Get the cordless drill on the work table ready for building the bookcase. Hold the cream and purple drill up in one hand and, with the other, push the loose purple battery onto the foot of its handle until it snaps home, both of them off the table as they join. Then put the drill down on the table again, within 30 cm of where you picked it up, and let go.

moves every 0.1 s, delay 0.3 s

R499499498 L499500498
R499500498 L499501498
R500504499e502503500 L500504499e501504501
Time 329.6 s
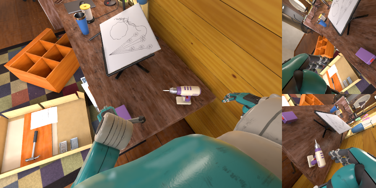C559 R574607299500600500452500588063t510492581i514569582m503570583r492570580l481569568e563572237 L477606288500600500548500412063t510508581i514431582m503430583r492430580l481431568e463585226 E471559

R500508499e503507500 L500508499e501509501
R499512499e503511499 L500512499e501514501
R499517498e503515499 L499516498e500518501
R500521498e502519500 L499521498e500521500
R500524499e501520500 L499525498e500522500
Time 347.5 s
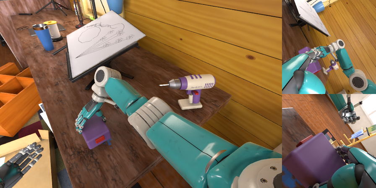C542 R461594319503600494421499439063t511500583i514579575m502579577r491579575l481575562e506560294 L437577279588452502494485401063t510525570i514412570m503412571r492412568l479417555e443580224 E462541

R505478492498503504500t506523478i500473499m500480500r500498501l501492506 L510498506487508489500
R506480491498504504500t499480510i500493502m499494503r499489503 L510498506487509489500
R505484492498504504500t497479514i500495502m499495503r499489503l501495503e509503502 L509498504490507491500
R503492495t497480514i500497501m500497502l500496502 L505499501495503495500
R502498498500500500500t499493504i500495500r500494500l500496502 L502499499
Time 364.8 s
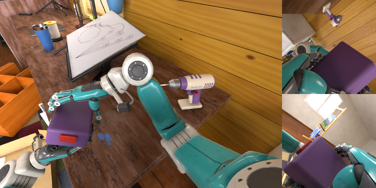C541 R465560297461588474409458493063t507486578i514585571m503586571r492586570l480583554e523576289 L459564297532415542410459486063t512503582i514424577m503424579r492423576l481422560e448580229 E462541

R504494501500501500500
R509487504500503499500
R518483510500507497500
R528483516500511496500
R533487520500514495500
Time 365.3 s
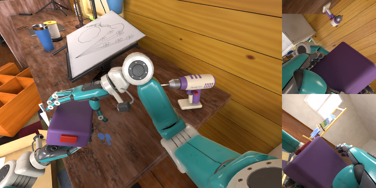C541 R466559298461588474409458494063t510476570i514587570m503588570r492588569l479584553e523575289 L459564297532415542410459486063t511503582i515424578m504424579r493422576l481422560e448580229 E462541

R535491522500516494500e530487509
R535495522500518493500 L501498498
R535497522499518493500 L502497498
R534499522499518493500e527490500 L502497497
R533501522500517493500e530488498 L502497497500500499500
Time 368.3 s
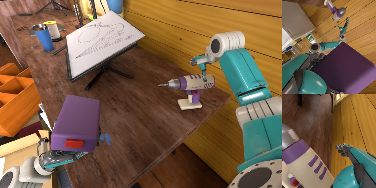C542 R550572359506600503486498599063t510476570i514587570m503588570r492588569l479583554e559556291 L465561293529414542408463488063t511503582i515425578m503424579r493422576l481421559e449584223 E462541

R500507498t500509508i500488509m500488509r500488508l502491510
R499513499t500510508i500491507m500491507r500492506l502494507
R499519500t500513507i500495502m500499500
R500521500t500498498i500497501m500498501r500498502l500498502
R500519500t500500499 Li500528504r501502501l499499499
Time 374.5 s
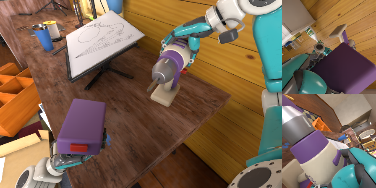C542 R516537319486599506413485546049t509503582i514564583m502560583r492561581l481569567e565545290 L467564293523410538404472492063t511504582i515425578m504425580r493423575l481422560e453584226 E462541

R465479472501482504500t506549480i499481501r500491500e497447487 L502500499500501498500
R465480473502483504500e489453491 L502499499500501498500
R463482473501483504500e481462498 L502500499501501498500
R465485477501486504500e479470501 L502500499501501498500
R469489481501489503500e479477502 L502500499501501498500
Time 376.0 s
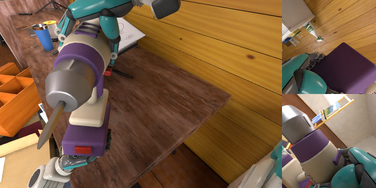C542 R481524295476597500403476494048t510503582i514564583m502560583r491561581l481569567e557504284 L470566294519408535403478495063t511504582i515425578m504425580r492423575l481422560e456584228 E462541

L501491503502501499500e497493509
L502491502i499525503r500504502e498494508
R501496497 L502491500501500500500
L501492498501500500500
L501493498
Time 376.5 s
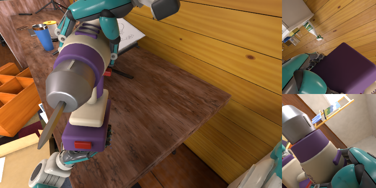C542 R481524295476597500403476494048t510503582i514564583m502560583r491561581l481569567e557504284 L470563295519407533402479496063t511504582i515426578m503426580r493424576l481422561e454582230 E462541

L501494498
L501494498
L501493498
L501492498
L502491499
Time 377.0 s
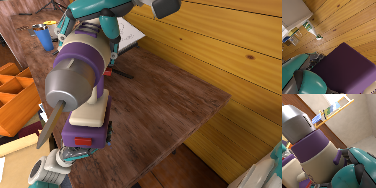C542 R481524295476597500403476494048t510503582i514564583m502560583r491561581l481569567e557504284 L471561296519407532402479496063t511504582i515426578m503426580r493424576l481422561e454582230 E462541

L502491499r500505502
L502490499
L501491499
L501491499t504455492i498524504m499513501r499505502
hold
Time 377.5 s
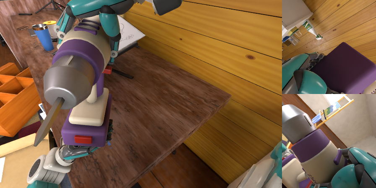C542 R481523295476597500403476494048t510504582i513565583m502560583r491561581l481569567e557504284 L471559295519407532402478496063t511504582i515426578m504426580r493424576l482422560e454582230 E462541

L500496499
Rt503548481i500479502r502491500 L499501499
L499503499
L498505499
L498505498
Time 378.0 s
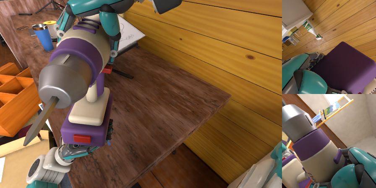C542 R481523295476597500403476495048t511504582i513565583m502559583r491560581l481569567e557504284 L471559295519407532403478496063t515503582i515425578m503425579r492424576l482422560e453582230 E462541

L499505498
hold
Rt504549480i500472500m501486497r500494500 Lt504456491i500525504r501505502
L499501497
hold
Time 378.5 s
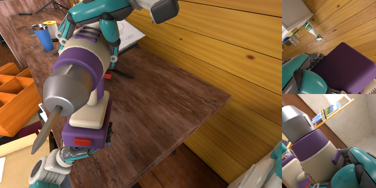C542 R481525295476597500403476495049t511503582i513566583m502560583r492561581l481569567e557504284 L471562296519407531402479496063t513503582i514425578m503425579r492424576l481422561e454582231 E462541

hold
L500498498500500500500
hold
hold
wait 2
L500497498500500500500
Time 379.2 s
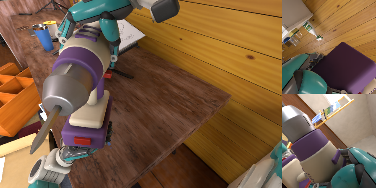C542 R481524295476597500403476495049t512503582i514564583m502559583r491560581l481569567e557504284 L470561296519407531403478495063t515503582i514424578m503425579r492424576l481422561e454581231 E462541

hold
hold
L500499498
L500498498500500500500
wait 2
Lt501456492r500505502l499501501
hold
L500499498t500476500i500513504m500507501r500502501
Lt501500500i500500501m500500501r501500500l501500500
Lt500502500i500498499m500498499r500498499l500498498
Lt501503500i500496497m500496497r500496497l500497497
Lt500508497i500492493m500490492r500492495l498495494
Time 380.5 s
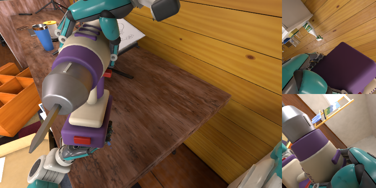C542 R481524295475597500403475495049t512503582i514564583m502559583r491560581l481569567e557504284 L470561296520407530403477495063t515504582i514424578m503425579r492424576l481423561e454581231 E462541

Lt498519488i500491493m500489492r500490493
Lt496518486m500492495l499497496
Lt496511490m500497498
Lt497503496i499499500
Lt498500500
L499506496499500499500
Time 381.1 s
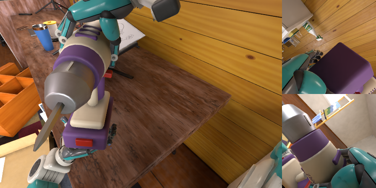C542 R481524295476597500403476494049t511502582i514563583m503559583r492560581l481569567e557504284 L470561296520407531403478495063t513522573i514413570m503412571r492413569l480418555e454581231 E462541

L495519494498501499500
R504495500 L487524488497500501500
R511496505500500500500 L478518478495498505500
R520502514500500499500 L474507470493498507500r499500500e477507467
R528510525500501497500 L475493468493498508500e476505463
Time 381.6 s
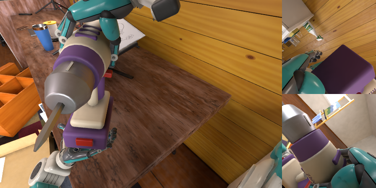C542 R481524295476597500403476494049t511502582i514563583m503559583r492560581l481569567e557504284 L469565295519407532402478496063t510525570i514412570m503412571r492412568l480417555e454582231 E462541

R531518533501502496500 L480486472493498507500e481501467
R529524537501503495500 L485487478495498506500
R525529537500503494500 L488490483496499504500
R521532536500502494500 L489494486497499503500
R519534534501502494500 L492496489498499502500
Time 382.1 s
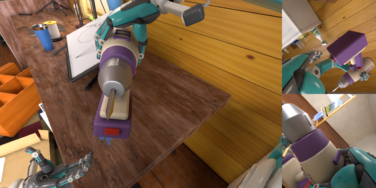C542 R491530305479598500402479496049t511503582i514563583m503559583r492561581l481569567e563513287 L458567283528414544406467496063t510525570i513412570m503412571r491412568l480417555e444584215 E462541

R518535532501502494500 L495498492
R516536531501502494500 L497499494500500501500
R514538529501502494500
R511536523501502495500
R508530516500502497500
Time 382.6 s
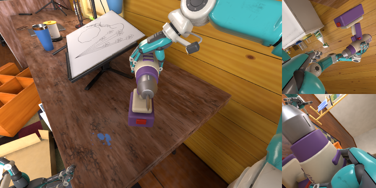C542 R503549325490599500401490500049t511503582i514563583m503559583r492561581l481569567e562521290 L453565277532419549408462496063t510525570i513412570m503412571r491412568l480417555e440583207 E462541

R505522509501501498500
R502514503
R501507500 L500499498
R500502498
R500499498
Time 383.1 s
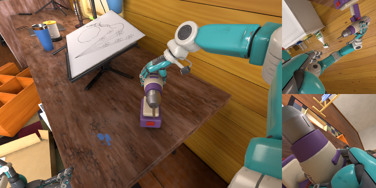C542 R508569337497600501400497503049t511503582i514563583m503559583r492561581l481569567e557524295 L453565276532419549408461496063t510525570i513412570m503412571r491412568l480417555e440583206 E462541

R500498498
R501497497
R501497497
R500497497
hold
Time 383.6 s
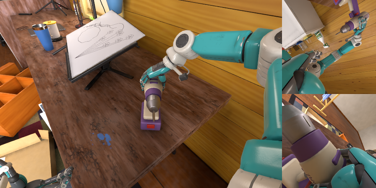C542 R508574338497600501400497503049t511503582i514563583m503559583r492561581l481569567e556526296 L453565276532419549408461496063t510525570i513412570m503412571r491412568l480417555e440583206 E462541

hold
hold
R501500497500500500500t501528496i499487501m500493499r500497500
Rt500499500i500499500m500499500r500499500
Rt500497500i500502500m500502500r500502500l500502499
Rt501496500i501503500m500504500r500504500l500504497
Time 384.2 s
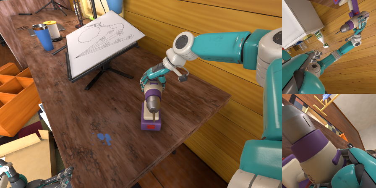C542 R508574338497600501400497503049t511503582i514563583m503559583r492561581l481569567e555526296 L453565276532419549408461496063t510525570i513412570m503412571r491412568l480417555e440583206 E462541

R501499498t500490499i500509497m500510500r500510498l499508494
Rt500481494i500521486m500520493r500523490l499510491
Rt499478488i500521483m500523488l499509492
Rt499484489i500517485l499507493
Rt499492492i500505494m500509493r500506494
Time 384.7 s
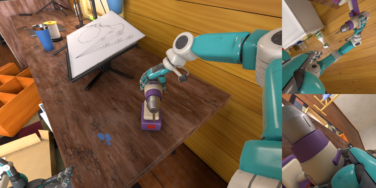C541 R508574339497600501400497503062t511497582i514572581m502565583r491566581l481573564e555526297 L453565277532419549408461496063t510525570i513412570m503412571r491412568l480417555e440583207 E462541

Ri500499499
Rt500500499i500498501
Ri500500499
Rt501500500i500501498
hold
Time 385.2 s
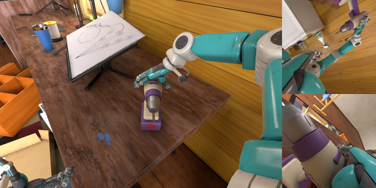C541 R508575339497600501400497503063t509475570i514589570m502588571r491587569l480583554e555526297 L453565277532419549408461496063t510525570i513412570m503412571r491412568l480417555e440583207 E462541

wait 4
R500494498
R501485498
R502475497
R505465497
R507463497
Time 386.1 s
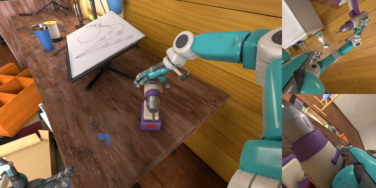C541 R508573339497600501400497503063t510475570i513587572m502588571r491588568l479583554e555526297 L453565277532419549408461496063t510525570i513412570m503412571r491412568l480417555e440583207 E462541

R508466497
R507473498
R505480498
R503487498
R501493497
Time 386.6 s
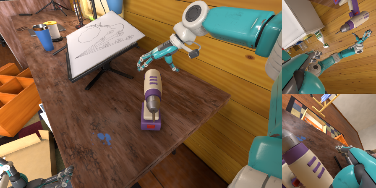C541 R511556338497600501400497503063t510475570i513587572m502588571r491588568l479583554e557522295 L453565277532419549408461496063t510525570i513412570m503412571r491412568l480417555e440583207 E462541

hold
hold
hold
hold
hold
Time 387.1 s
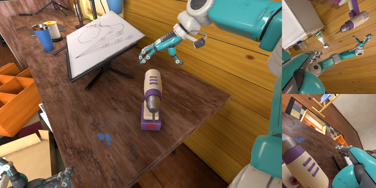C541 R512552338497600501400497503063t510475570i513587572m502588571r491588568l479583554e557520294 L453565277532419549408461496063t510525570i513412570m503412571r491412568l480417555e440583207 E462541

hold
hold
hold
hold
hold
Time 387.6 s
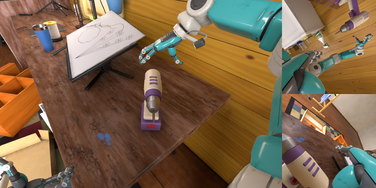C541 R512552338497600501400497503063t510475570i513587572m502588571r491588568l479583554e557520294 L453565277532419549408461496063t510525570i513412570m503412571r491412568l480417555e440583207 E462541

done
